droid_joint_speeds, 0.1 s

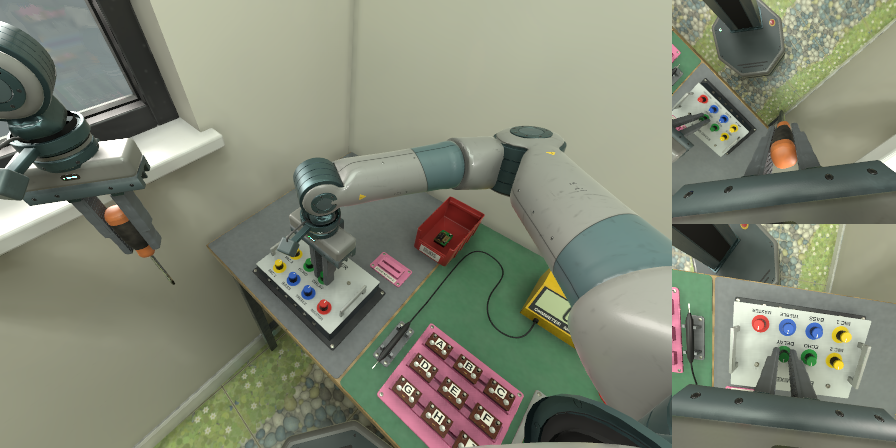R joints 76 26 -90 119 -104 91 -31, 476 -61 60, 0 0 -100, 83 56 0, 18. L joints 113 49 -103 126 -75 85 -103, 478 227 255, 0 0 -100, -3 100 0, 29. Torso joints 706. Base. Head -12 49. Camera 133 -15 628, 64 -14 -76, -21 -98 0

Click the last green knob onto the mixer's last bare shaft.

[0.00, 0.00, 0.00, 0.00, 0.00, 0.00, 0.00, 1.00, 0.00, 0.00, 0.00, 0.00, 0.00, 0.00, 0.00, 1.00, 0.000, 0.000, 0.000, 0.00, 0.00, 0.00]
